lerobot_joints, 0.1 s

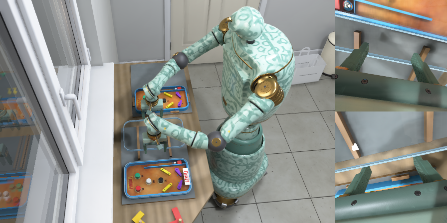R joints 67 2 -60 64 91 -122 10, 550 -18 66, 1 -1 -100, 99 -13 1, 84. L joints 63 21 -50 70 93 -125 -20, 579 193 65, 0 2 -100, 99 -13 -1, 84. Torso joints 303. Base. Camera 735 1130 1425, -15 -65 -75, -97 23 0
{"right_j1.pos": 67.3, "right_j2.pos": 1.9, "right_j3.pos": -60.1, "right_j4.pos": 64.4, "right_j5.pos": 90.6, "right_j6.pos": -121.9, "right_j7.pos": 10.5, "right_grip.pos": 76, "left_j1.pos": 63.4, "left_j2.pos": 20.9, "left_j3.pos": -50.0, "left_j4.pos": 70.4, "left_j5.pos": 93.4, "left_j6.pos": -124.9, "left_j7.pos": -19.7, "left_grip.pos": 77, "t1.pos": 302.5, "forward.pos": 0.0, "left.pos": 0.0, "turn_left.pos": 0.0}

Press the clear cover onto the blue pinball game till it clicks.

{"right_j1.pos": 65.1, "right_j2.pos": 10.2, "right_j3.pos": -59.7, "right_j4.pos": 76.2, "right_j5.pos": 96.0, "right_j6.pos": -126.1, "right_j7.pos": 15.0, "right_grip.pos": 76, "left_j1.pos": 63.8, "left_j2.pos": 18.0, "left_j3.pos": -52.6, "left_j4.pos": 74.0, "left_j5.pos": 96.1, "left_j6.pos": -127.2, "left_j7.pos": -11.7, "left_grip.pos": 76, "t1.pos": 302.5, "forward.pos": 0.1, "left.pos": 0.1, "turn_left.pos": 0.0}
